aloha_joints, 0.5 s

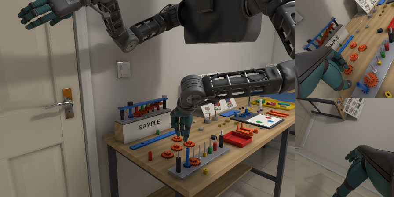R joints 63 11 -46 79 0 -80 -29, 745 -134 534, 53 -72 -44, 75 64 -15, 96, tips 15 -12 123, 21 106 124, 4 106 125, -13 107 122. L joints 27 39 -58 98 80 -71 -78, 361 106 132, 0 0 -100, 46 89 0, 32, tips 15 -23 124, 24 -70 126, 7 -71 125, -10 -40 66. Torso joints 634. Base. Camera 923 579 451, -62 -75 -23, -77 64 -2
[0.468, 0.688, -1.006, 1.717, 1.396, -1.241, -1.359, 0.34, 0.015, -0.023, 0.124, 0.024, -0.070, 0.126, 0.007, -0.071, 0.125, -0.010, -0.040, 0.066, 1.102, 0.185, -0.796, 1.384, -0.005, -1.390, -0.512, 1.00, 0.015, -0.012, 0.123, 0.021, 0.106, 0.124, 0.004, 0.106, 0.125, -0.013, 0.107, 0.122, 0.634, 0.000, 0.000, 0.000]

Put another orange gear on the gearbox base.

[0.366, 0.510, -1.056, 1.598, 1.149, -0.988, -1.068, 0.34, 0.015, -0.024, 0.124, 0.024, -0.070, 0.126, 0.007, -0.071, 0.125, -0.010, -0.041, 0.065, 1.102, 0.185, -0.796, 1.384, -0.005, -1.390, -0.512, 1.00, 0.015, -0.012, 0.123, 0.021, 0.106, 0.124, 0.004, 0.106, 0.125, -0.013, 0.107, 0.122, 0.634, 0.000, 0.000, 0.000]
